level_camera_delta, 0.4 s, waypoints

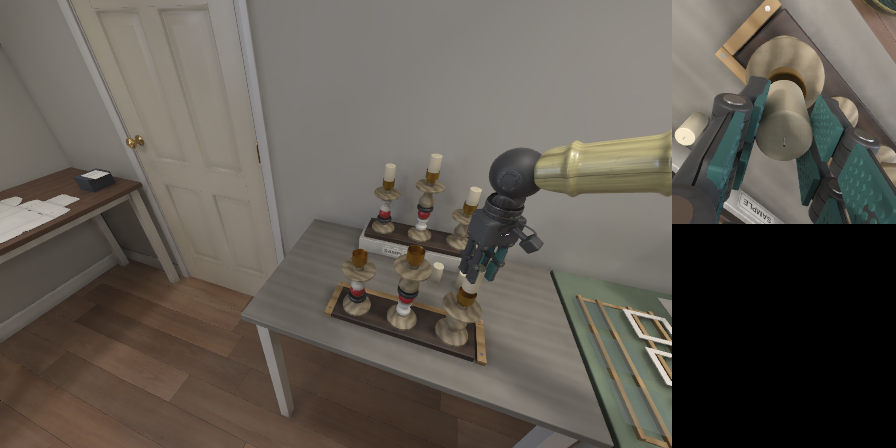R 315 432 437, 0 100 0, -98 0 -18, 31. Base. Camera 695, 0 58 82, 100 0 0

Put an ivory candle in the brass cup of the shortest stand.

R500526500500500500469 B500500500
